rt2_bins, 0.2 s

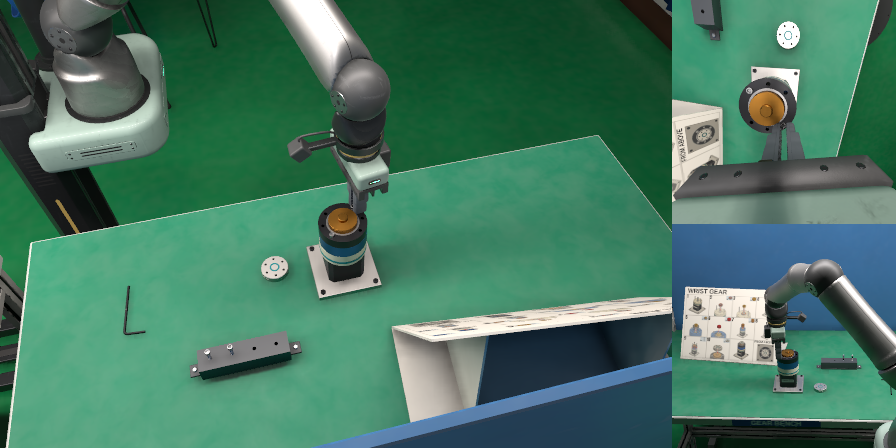R 444 -414 145, 0 0 -100, -15 99 0, 7. Camera 291 -962 827, 13 60 -79, 97 -23 -2

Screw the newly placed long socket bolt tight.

0 127 129 128 129 128 168 204
